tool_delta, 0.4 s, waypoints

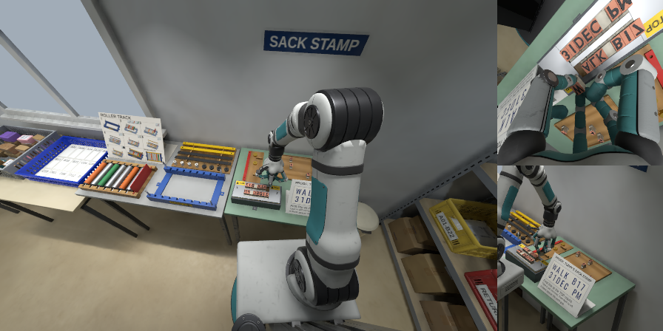R 117 720 477, -3 98 -18, 23 18 96, 16, tips 0 -24 147, 26 -9 109, 7 10 147, -7 10 146, -26 -8 108. Base. Camera 851, 0 78 62, 100 0 0

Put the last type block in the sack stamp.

R507491508501500492485t500509496i500500500m496494496r504494497l500500500 B500500500
